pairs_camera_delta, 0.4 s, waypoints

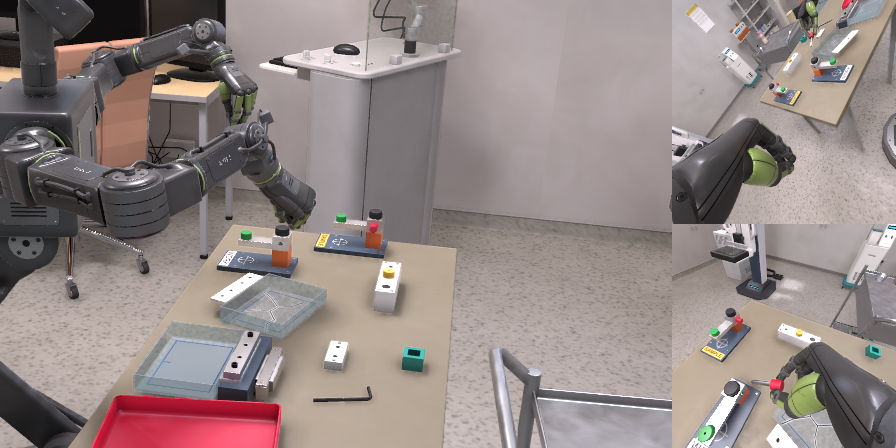R -89 -6 1670, -18 62 76, 97 23 4, 4, tips 20 34 124, 20 59 126, 6 45 62, -10 43 56, -22 42 50. L -244 -247 2105, -5 93 37, -77 -27 58, 0, tips 15 -42 124, 24 -50 125, 6 -50 125, -10 -41 60, -21 -40 55. Base. Camera 759, 5 -93 -37

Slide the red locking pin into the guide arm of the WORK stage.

R: position x=-32 y=+38 z=+8 rotation rx=+14.8 ry=+6.1 rz=+4.2 grip=-4 thumb thumb_x=+3 thumb_y=+20 thumb_z=-8 index index_x=+0 index_y=-21 index_z=-9 middle middle_x=+0 middle_y=+0 middle_z=+0 ring ring_x=+0 ring_y=+0 ring_z=+0 little little_x=+0 little_y=+0 little_z=+0 | L: position x=+0 y=+0 z=-1 grip=+1 thumb thumb_x=+1 thumb_y=-4 thumb_z=-1 index index_x=-1 index_y=+2 index_z=-1 middle middle_x=+0 middle_y=+1 middle_z=-1 ring ring_x=+0 ring_y=+0 ring_z=+0 little little_x=+0 little_y=+0 little_z=+0 | base forward=+0 left=+0 turn_left=+0.0
